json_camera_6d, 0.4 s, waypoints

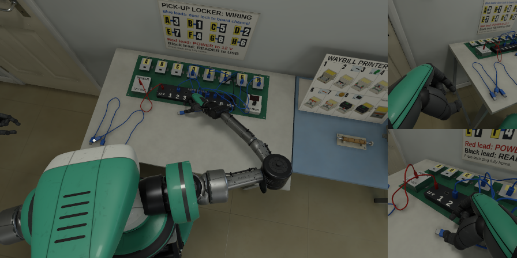R -41 -108 1091, -62 33 71, -14 -94 31, 13, tips 15 27 124, 15 66 125, 6 43 74, -10 40 66, -22 39 60. L -723 -6 895, 60 34 73, -21 94 -26, 9, tips 15 -29 124, 15 -64 126, 7 -43 74, -10 -40 66, -21 -39 59. Base. Camera 1061, 0 -32 -95
{"right": {"position": [-0.041, -0.108, 1.091], "rotation": [-0.770, -0.087, -0.632, -0.144, -0.941, 0.306], "gripper": 0.013, "thumb": [0.015, 0.027, 0.124], "index": [0.015, 0.066, 0.125], "middle": [0.006, 0.043, 0.074], "ring": [-0.010, 0.040, 0.066], "little": [-0.022, 0.039, 0.060]}, "left": {"position": [-0.723, -0.006, 0.895], "rotation": [0.771, -0.001, -0.637, -0.214, 0.942, -0.260], "gripper": 0.009, "thumb": [0.015, -0.029, 0.124], "index": [0.015, -0.064, 0.126], "middle": [0.007, -0.043, 0.074], "ring": [-0.010, -0.040, 0.066], "little": [-0.021, -0.039, 0.059]}, "base": [0.000, 0.000, 0.000]}

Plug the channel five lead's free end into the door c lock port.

{"right": {"position": [-0.042, -0.103, 1.100], "rotation": [-0.771, -0.086, -0.631, -0.144, -0.941, 0.305], "gripper": 0.017, "thumb": [0.015, 0.024, 0.124], "index": [0.015, 0.069, 0.125], "middle": [0.006, 0.043, 0.074], "ring": [-0.010, 0.040, 0.066], "little": [-0.021, 0.039, 0.059]}, "left": {"position": [-0.723, -0.006, 0.894], "rotation": [0.771, -0.001, -0.637, -0.214, 0.942, -0.260], "gripper": 0.009, "thumb": [0.015, -0.029, 0.124], "index": [0.016, -0.064, 0.126], "middle": [0.007, -0.043, 0.074], "ring": [-0.010, -0.040, 0.066], "little": [-0.021, -0.039, 0.059]}, "base": [0.000, 0.000, 0.000]}
